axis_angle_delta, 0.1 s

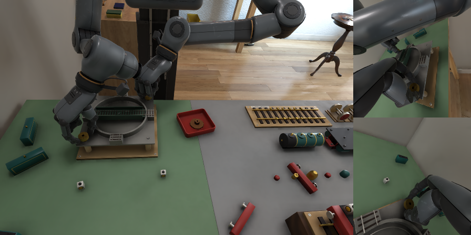R 529 -271 77, 0 0 -100, 52 -85 0, 13, tips 17 26 123, 25 66 125, 6 45 63, -14 42 56. L 375 -85 79, 1 0 -100, -59 81 -1, 8, tips 16 -28 123, 25 -62 125, 6 -44 68, -13 -41 60. Base. Camera 903 -112 510, -68 18 -71, 17 98 9

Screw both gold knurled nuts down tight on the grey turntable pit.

right position: 0.2 -0.1 0.0; rotation: 0.00 0.00 1.00 20.7; gripper: 1.7; thumb: 0.0 -0.4 0.0; index: 0.0 0.3 0.0; middle: 0.0 0.0 0.0; ring: 0.0 0.0 0.0
left position: 0.1 0.1 0.0; rotation: 0.96 -0.18 0.20 0.1; gripper: 0.0; thumb: 0.3 -1.4 -0.4; index: -0.1 1.5 -0.5; middle: 0.0 0.0 -0.3; ring: 0.0 0.0 -0.2
base: 0.0 0.0 0.0
